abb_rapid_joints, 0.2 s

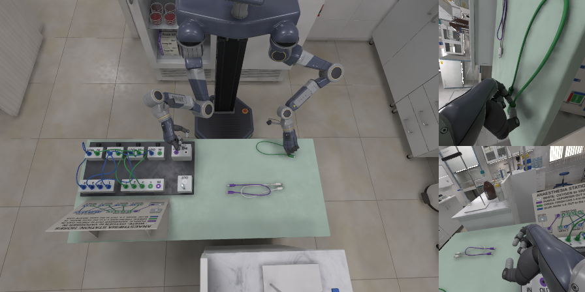R joints -8 45 50 110 24 -115 9, 503 -234 999, 20 74 -64, 97 -26 0, 17, tips 17 24 106, 17 69 108, 7 43 74, -10 40 66, -21 39 60. L joints 72 70 -127 109 -2 -63 48, 457 344 753, 18 60 -78, -96 28 0, 2, tips 18 -33 106, 18 -58 108, 6 -43 70, -10 -40 62, -21 -39 56. Torso joints 512. Base. Camera 893 -143 1963, -36 5 -93, 3 100 4
T_ROB_R: MoveAbsJ [-8.4,44.7,49.8,110.2,23.9,-115.2,8.7], vmax, fine, tool0;
T_ROB_R: g_MoveTo 16.6;
T_ROB_R: Set_thumb [17.3,24.5,106.5];
T_ROB_R: Set_index [17.5,69.0,107.5];
T_ROB_R: Set_middle [6.5,43.2,73.7];
T_ROB_R: Set_ring [-9.9,39.9,65.8];
T_ROB_R: Set_little [-21.1,39.4,59.6];
T_ROB_L: MoveAbsJ [72.5,69.8,-126.5,109.0,-1.7,-63.2,47.6], vmax, fine, tool0;
T_ROB_L: g_MoveTo 2.2;
T_ROB_L: Set_thumb [17.8,-33.5,106.1];
T_ROB_L: Set_index [18.4,-58.1,108.0];
T_ROB_L: Set_middle [6.3,-43.2,70.1];
T_ROB_L: Set_ring [-9.9,-40.4,62.5];
T_ROB_L: Set_little [-20.8,-39.3,56.1];
Set_torso [511.6];
Set_base [0.0,0.0,0.0];

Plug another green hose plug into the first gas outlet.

T_ROB_R: g_MoveTo 16.7;
T_ROB_R: Set_thumb [17.3,24.3,106.5];
T_ROB_R: Set_middle [6.5,43.5,73.5];
T_ROB_R: Set_ring [-9.9,39.8,65.8];
T_ROB_R: Set_little [-21.6,39.4,59.7];
T_ROB_L: MoveAbsJ [72.5,70.9,-125.3,110.4,0.0,-63.9,46.7], vmax, fine, tool0;
T_ROB_L: g_MoveTo 0.0;
T_ROB_L: Set_thumb [18.8,-40.4,102.1];
T_ROB_L: Set_index [20.3,-50.0,103.8];
T_ROB_L: Set_middle [6.3,-43.2,67.1];
T_ROB_L: Set_ring [-9.9,-40.4,59.5];
T_ROB_L: Set_little [-20.0,-40.1,54.1];
Set_base [-0.1,0.0,0.0];
